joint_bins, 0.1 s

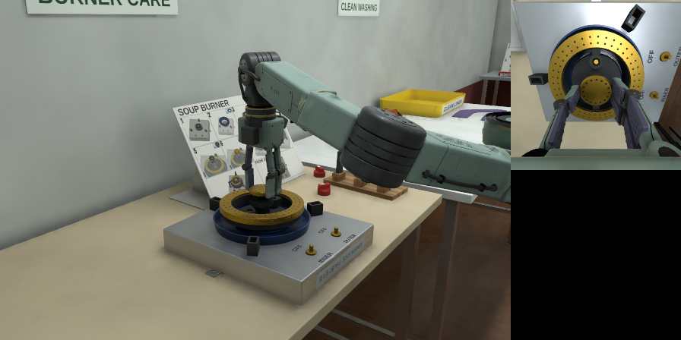R joints -74 105 76 99 72 100 61, 678 182 143, 0 -1 -100, -100 -1 0, 52. Torso joints 589. Base. Camera 102 916 479, 60 -74 -31, -78 -63 -1

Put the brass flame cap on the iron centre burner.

128 128 128 128 128 128 128 91 128 128 128 128
